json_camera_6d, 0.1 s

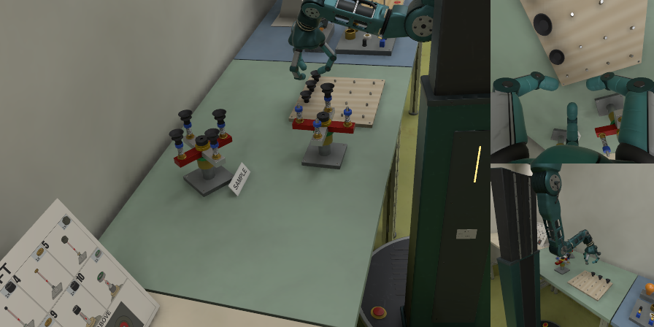R 180 -252 1583, 13 81 58, 37 50 -78, 47, tips 0 -32 136, 28 16 136, -27 16 136. Base. Camera 877, -12 -80 -59
{"arm": {"position": [0.180, -0.252, 1.583], "rotation": [0.920, -0.313, 0.237, 0.372, 0.501, -0.781], "gripper": 0.047, "thumb": [0.000, -0.032, 0.136], "index": [0.028, 0.016, 0.136], "middle": [-0.027, 0.016, 0.136]}, "base": [0.000, 0.000, 0.000]}

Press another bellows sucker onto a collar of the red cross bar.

{"arm": {"position": [0.177, -0.241, 1.632], "rotation": [0.947, -0.266, 0.181, 0.300, 0.532, -0.792], "gripper": 0.047, "thumb": [0.000, -0.032, 0.136], "index": [0.028, 0.016, 0.136], "middle": [-0.027, 0.016, 0.137]}, "base": [0.000, 0.000, 0.000]}
